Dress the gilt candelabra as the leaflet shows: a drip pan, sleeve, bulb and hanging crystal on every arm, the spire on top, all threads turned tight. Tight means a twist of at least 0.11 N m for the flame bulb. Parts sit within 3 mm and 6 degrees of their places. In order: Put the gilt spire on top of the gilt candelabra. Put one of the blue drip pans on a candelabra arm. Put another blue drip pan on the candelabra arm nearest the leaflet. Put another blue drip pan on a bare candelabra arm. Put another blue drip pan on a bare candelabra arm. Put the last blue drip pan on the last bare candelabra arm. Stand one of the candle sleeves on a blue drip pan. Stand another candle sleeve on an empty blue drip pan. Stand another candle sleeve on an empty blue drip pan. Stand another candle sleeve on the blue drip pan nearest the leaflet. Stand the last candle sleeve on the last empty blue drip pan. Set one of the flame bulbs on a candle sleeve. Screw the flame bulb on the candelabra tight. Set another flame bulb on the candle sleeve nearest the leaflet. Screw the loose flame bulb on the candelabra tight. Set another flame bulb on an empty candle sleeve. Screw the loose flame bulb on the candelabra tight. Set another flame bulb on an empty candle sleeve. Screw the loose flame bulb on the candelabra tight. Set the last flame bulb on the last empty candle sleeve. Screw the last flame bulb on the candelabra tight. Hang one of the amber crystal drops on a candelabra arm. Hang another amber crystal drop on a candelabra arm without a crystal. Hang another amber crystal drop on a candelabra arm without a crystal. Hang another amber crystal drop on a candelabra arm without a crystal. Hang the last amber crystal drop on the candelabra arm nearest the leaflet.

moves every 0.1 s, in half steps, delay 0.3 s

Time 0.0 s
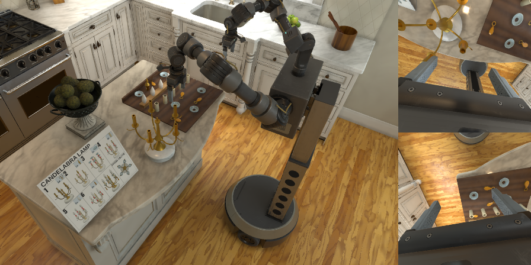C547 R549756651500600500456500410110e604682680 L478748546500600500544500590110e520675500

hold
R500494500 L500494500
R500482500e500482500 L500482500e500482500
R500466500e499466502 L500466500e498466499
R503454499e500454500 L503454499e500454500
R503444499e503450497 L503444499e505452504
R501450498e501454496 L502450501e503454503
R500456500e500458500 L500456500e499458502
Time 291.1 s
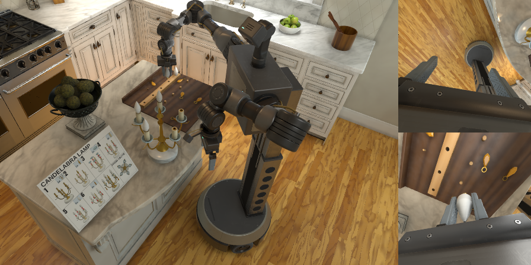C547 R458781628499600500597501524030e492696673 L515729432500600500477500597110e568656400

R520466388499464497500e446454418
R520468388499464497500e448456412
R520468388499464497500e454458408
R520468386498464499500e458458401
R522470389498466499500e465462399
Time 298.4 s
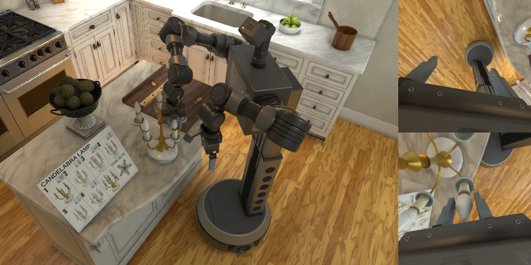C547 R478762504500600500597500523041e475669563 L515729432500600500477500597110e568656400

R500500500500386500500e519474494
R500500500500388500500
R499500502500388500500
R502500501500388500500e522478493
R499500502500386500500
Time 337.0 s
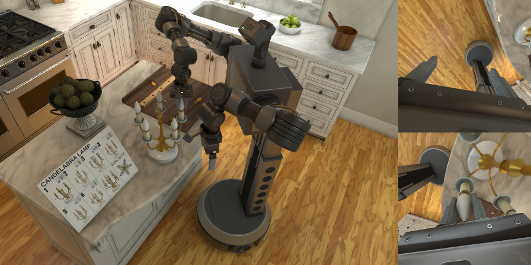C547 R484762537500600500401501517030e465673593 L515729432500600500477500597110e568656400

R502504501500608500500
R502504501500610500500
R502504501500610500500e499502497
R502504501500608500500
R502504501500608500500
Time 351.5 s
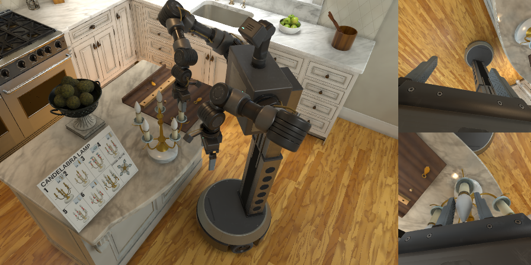C547 R484763537500600501547501412032e470664590 L515729432500600500477500597110e568656400

hold
R501500498500516500500
R501500498498542499500
R501500498498570499500e502500501
R501500498500594500500
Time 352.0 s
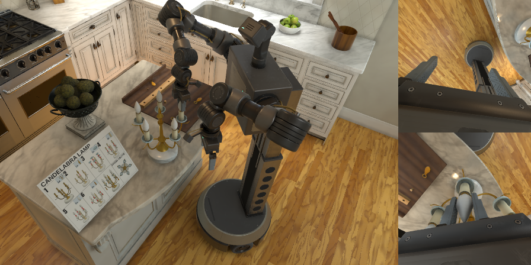C547 R484763537500600501540501408030e470664590 L515729432500600500477500597110e568656400

R501500498500608500500
R501500498498614499500
R500500500498614499500e499504504
R500500500500614500500
R500500500499614502500
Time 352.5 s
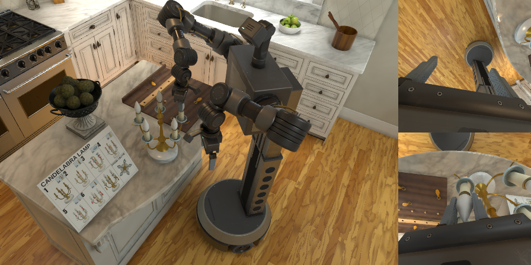C547 R484763537501600500452501412030e469666591 L515729432500600500477500597110e568656400

R500500500499614502500
R500500500500614500500e497504501
R500500500500616500500
R502500501499614502500
R502500501499612502500e497502501
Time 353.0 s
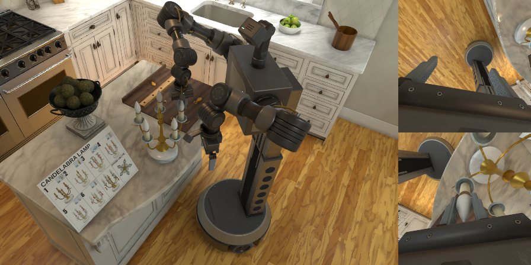C547 R484763537501600500401501487030e468667591 L515729432500600500477500597110e568656400

R502500501500612500500
R502500501500614500500
R502500501500614500500e501502496
R502500501500614500500
R503500499500614500500
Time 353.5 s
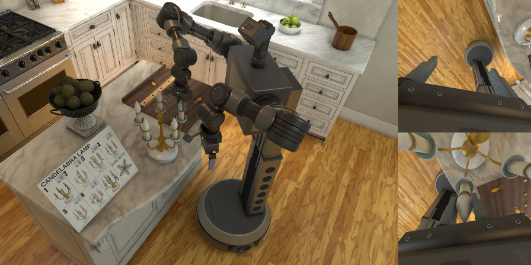C547 R484763537500600499439500579030e467668592 L514729432500600500477500597110e568656400

R503500499500614500500
R503500499500614500500e499502497
R503500499500614500500
R503500499500614500500
R503500499500614500500e499502497
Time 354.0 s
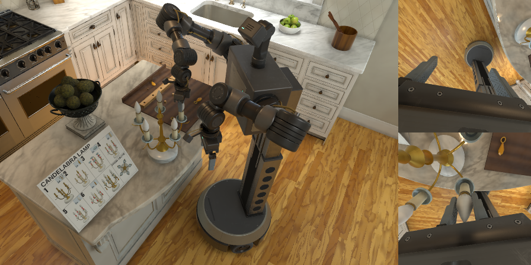C547 R484763537500600500537500593030e467669591 L514729432500600500477500597110e568656400

R503500499500614500500
R503500499500614500500
R503500499500614500500e499504497
R501500498500614500500
R501500498500602500500
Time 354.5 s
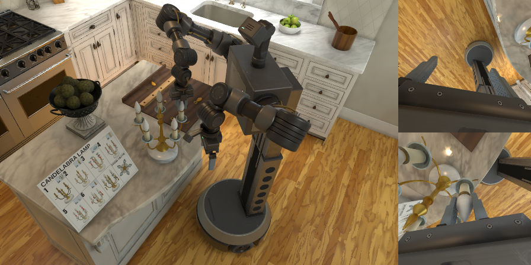C547 R484763538500600500600500503030e466670591 L515729432500600500477500597110e568656400

R501500498499584502500
R501500498500560500500
R501500498500528500500
hold
hold
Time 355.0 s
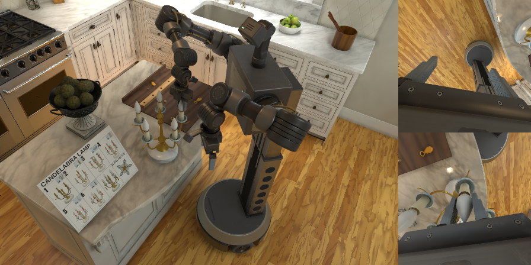C547 R484763537500600501575500434030e466672591 L515729432500600500477500597110e568656400

R501500498500500500511
hold
hold
hold
R500500500500494500500
R500500500500472500500e504492499
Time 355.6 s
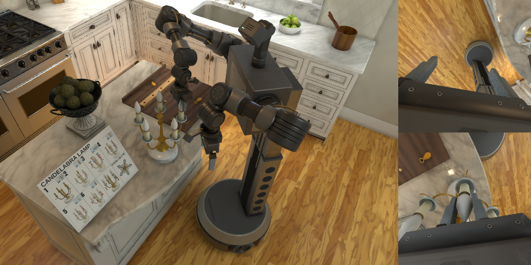C547 R484764537500600501575500433041e466672591 L515729432500600500477500597110e568656400

R499500502500446500500
R499500502500420500500
R499500502500402500500
R500500500500394500500e504492499
R500500500500390500500
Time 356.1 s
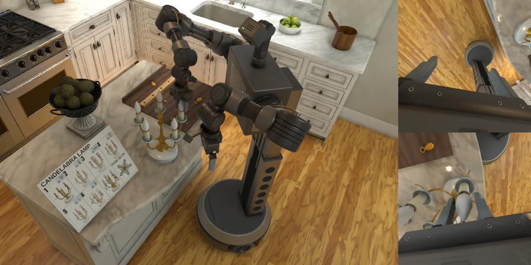C547 R484764537500600500593500464041e466671591 L515729432500600500477500597110e568656400

R502500501500392500500
R502500501500392500500
R500500500500390500500e503494499
R500500500500392500500
R500500500500390500500
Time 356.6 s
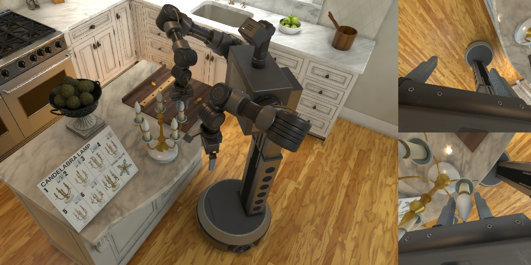C547 R484764537500600500581500559041e467670591 L515729432500600500477500597110e568656400

R500500500500392500500e504494501
R500498500500392500500
R500498500500392500500
R500500500500392500500
R500500500500394500500e502494501
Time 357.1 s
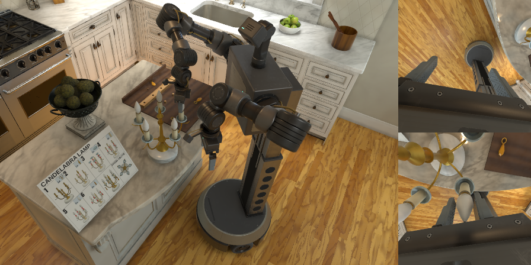C547 R484764537500600500485500599041e467669591 L515729432500600500477500597110e568656400

R500500500500408500500
R500500500500428500500
R502500501500460500500
hold
R499500502500498500500
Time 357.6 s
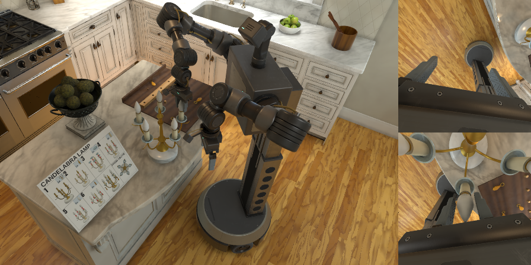C547 R484764537500600500418500558041e468668591 L515729432500600500477500597110e568656400

hold
hold
R500500500500500500484
hold
hold
hold
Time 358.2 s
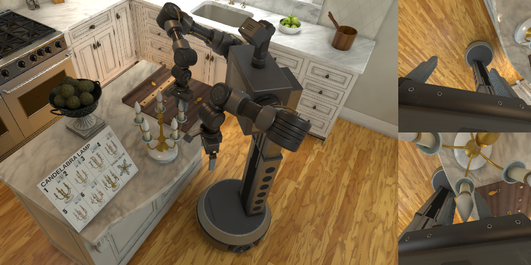C547 R484764537500600500417500556041e468668591 L515729432500600500477500597110e568656400

hold
hold
R503500499498514499500
R503500499498538499500
R503500499500564500500e500498500
R503500499500586500500
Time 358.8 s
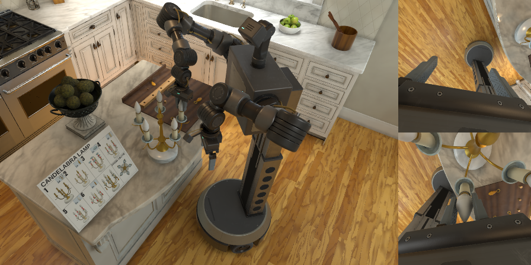C547 R484764537500600500419500558030e468668591 L515729432500600500477500597110e568656400

R503500499500596500500
R503500499498602499500
R503500499498602499500e499500502
R503500499500602500500
R503500499500602500500
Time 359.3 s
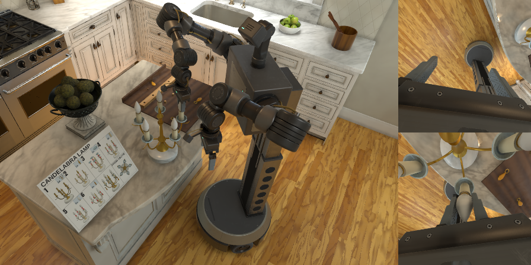C547 R484764537500600500472500596030e467669591 L514729432500600500477500597110e568656400

R503500499500602500500
R503500499500602500500
R503500499499602502500e500500500
R503500499499600502500
R503500499500600500500
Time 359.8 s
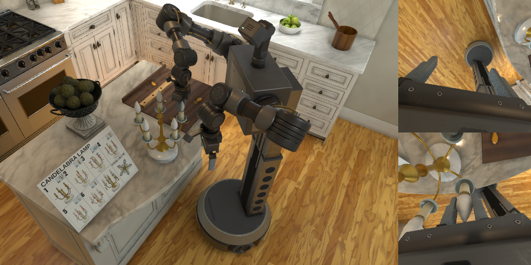C547 R484764537500600500568500573030e467670591 L514729432500600500477500597110e568656400

R503500499498602499500e497502501
R501500498497602501500
R501500498500594500500
R502500501500580500500
R502500501500554500500
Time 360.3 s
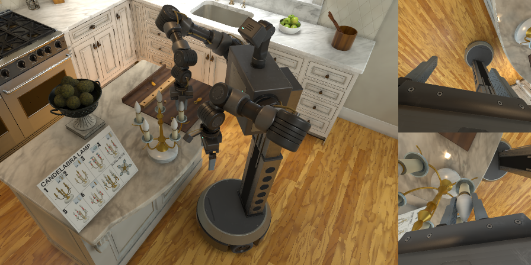C547 R484764537500600500600500491031e466670591 L515729432500600500477500597110e568655400

R501500503500526500500
hold
hold
hold
R503500503500500500516
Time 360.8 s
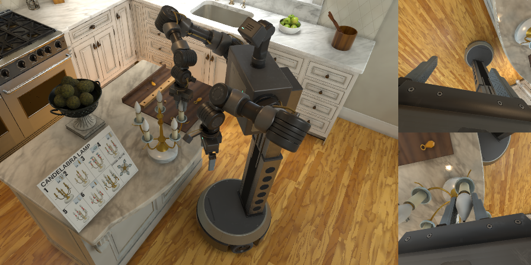C547 R484764537500600500588500452030e466672591 L514729432500600500477500597110e568656400

hold
hold
hold
R500498500
hold
hold
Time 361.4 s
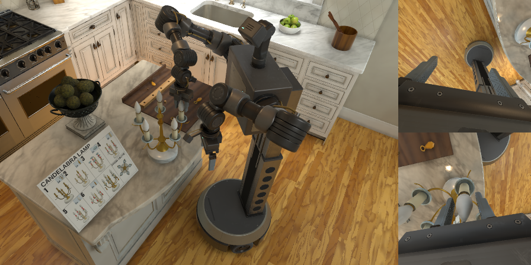C547 R484764537500600500588500452046e466672591 L515729432500600500477500597110e568656400

hold
hold
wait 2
R500494500
R500484500
R500468500
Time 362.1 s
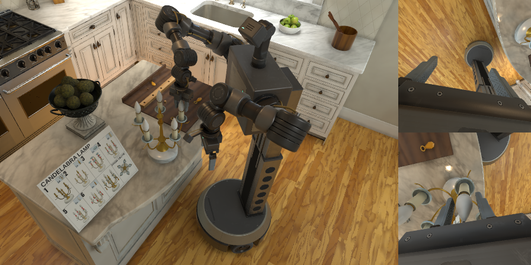C547 R484764537500600500588500452046e466672591 L515729432500600500477500597110e568656400

R500452500500502500500
R502434501500506500500e527452520
R499418502498512499500e535444527
R496406505499518497500
R492400512499522496500
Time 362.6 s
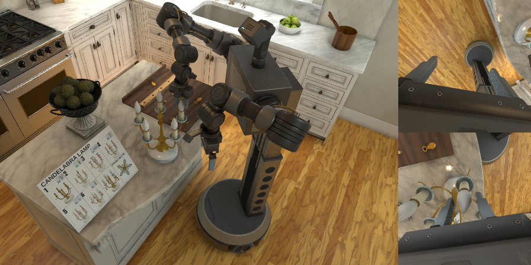C547 R484756537500600500587500451046e469664594 L515729432500600500477500597110e568656400

R482404521499524496500e545444547
R472412531499526497500e552444552
R463432546499524497500e542460557
R454456558499522497500e537472559
R447484568499522496500e523488561
